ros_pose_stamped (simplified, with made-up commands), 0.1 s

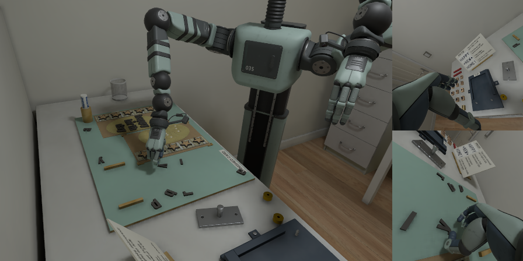R 549 -167 31, 0 0 -100, 93 36 0, 14, tips 14 20 91, 14 59 92, 6 36 62, -9 34 55. L 504 295 347, 0 0 -100, -100 0 0, 81, tips 13 10 103, 18 -89 104, 3 -89 105, -11 -90 102. Base. Camera 1115 298 584, -75 -43 -50, -52 85 5
right_pose: {position: {x: 0.5487, y: -0.1666, z: 0.0312}, orientation: {x: -0.566, y: -0.824, z: -0.001, w: 0.002}}
right_gripper: {position: 0.0144}
right_thumb: {thumb_x: 0.0139, thumb_y: 0.0205, thumb_z: 0.0905}
right_index: {index_x: 0.0140, index_y: 0.0587, index_z: 0.0919}
right_middle: {middle_x: 0.0056, middle_y: 0.0362, middle_z: 0.0621}
right_ring: {ring_x: -0.0087, ring_y: 0.0339, ring_z: 0.0551}
left_pose: {position: {x: 0.5044, y: 0.2954, z: 0.3465}, orientation: {x: 0.707, y: -0.707, z: 0.000, w: 0.001}}
left_gripper: {position: 0.0806}
left_thumb: {thumb_x: 0.0126, thumb_y: 0.0103, thumb_z: 0.1033}
left_index: {index_x: 0.0177, index_y: -0.0890, index_z: 0.1043}
left_middle: {middle_x: 0.0034, middle_y: -0.0895, middle_z: 0.1053}
left_ring: {ring_x: -0.0106, ring_y: -0.0901, ring_z: 0.1021}
base: {forward: 0.0000, left: 0.0000, turn_left: 0.000}

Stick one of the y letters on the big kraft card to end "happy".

right_pose: {position: {x: 0.5485, y: -0.1668, z: 0.0293}, orientation: {x: -0.566, y: -0.824, z: -0.001, w: 0.002}}
right_gripper: {position: 0.0134}
right_thumb: {thumb_x: 0.0144, thumb_y: 0.0220, thumb_z: 0.0905}
right_index: {index_x: 0.0143, index_y: 0.0567, index_z: 0.0919}
right_middle: {middle_x: 0.0056, middle_y: 0.0363, middle_z: 0.0617}
right_ring: {ring_x: -0.0087, ring_y: 0.0336, ring_z: 0.0543}
left_pose: {position: {x: 0.5045, y: 0.2955, z: 0.3464}, orientation: {x: 0.707, y: -0.707, z: -0.001, w: 0.001}}
base: {forward: -0.0002, left: -0.0001, turn_left: 0.000}
